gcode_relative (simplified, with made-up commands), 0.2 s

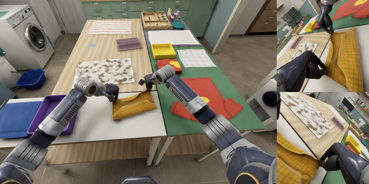R 625 -94 41, 0 -1 -100, 95 32 0, 0, tips 15 39 125, 17 52 126, 6 44 65, -10 40 58, -21 40 53. L 548 109 43, 0 -1 -100, -82 58 -1, 0, tips 15 -39 125, 17 -52 126, 6 -44 67, -10 -40 59, -21 -40 54. Base. Camera 112 -4 620, 64 -3 -76, -5 -100 0

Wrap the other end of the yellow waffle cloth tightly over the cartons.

T1 G91 G1 X-4.0 Y-0.8 Z8.6 A0.4 B-0.7 C1.0 S0.0
T1 M100 (middle) 0.0 0.5 -0.9
T1 M100 (ring) -0.5 0.8 -1.4
T2 G91 G1 X0.2 Y1.5 Z8.1 A0.5 B0.0 C1.5 S0.0
T2 M100 (middle) 0.0 0.0 -1.9
T2 M100 (little) -0.3 -0.7 -1.3
